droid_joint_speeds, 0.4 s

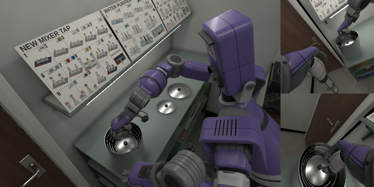R joints 134 -5 -90 79 -106 66 -127, 510 226 196, 1 2 -100, 79 61 2, 26, tips 15 25 125, 24 66 125, 6 66 125, -10 40 65. L joints 6 75 84 126 97 -111 23, 304 408 301, 0 0 -100, -100 0 0, 96, tips 15 12 123, 21 -106 124, 4 -106 125, -13 -107 122. Torso joints 362. Base. Camera 180 579 847, 38 -65 -65, -90 -41 -11

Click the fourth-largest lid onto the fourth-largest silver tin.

[0.13, 0.55, 0.14, 0.60, 0.14, 0.15, -0.01, 0.69, 0.000, -0.007, 0.000, 0.000, 0.009, 0.000, 0.000, 0.007, 0.000, 0.000, 0.000, 0.000, 0.00, 0.00, 0.00, 0.00, 0.00, 0.00, 0.00, 0.00, 0.000, 0.000, 0.000, 0.000, 0.000, 0.000, 0.000, 0.000, 0.000, 0.000, 0.000, 0.000, 0.000, 0.000, 0.000, 0.000]
